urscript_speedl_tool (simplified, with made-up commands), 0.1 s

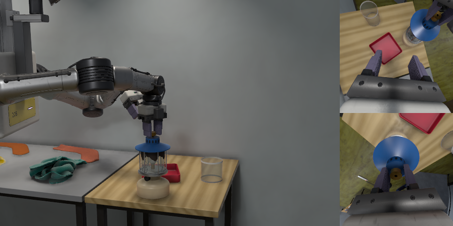R -65 324 1424, 0 100 0, 77 0 64, 35. L -116 287 1610, 49 77 -41, -64 0 -77, 65. Base. Camera 562, 0 18 98, 100 1 0

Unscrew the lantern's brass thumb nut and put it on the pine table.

right: speedl(in_tool([0.001, -0.005, -0.003, 0.02, 0.01, 2.14]), a=5)
right: rq_move(254)
left: speedl(in_tool([0.000, 0.000, 0.000, 0.00, 0.00, 0.00]), a=5)
left: rq_move(79)
set_base([0.000, 0.000, 0.00])
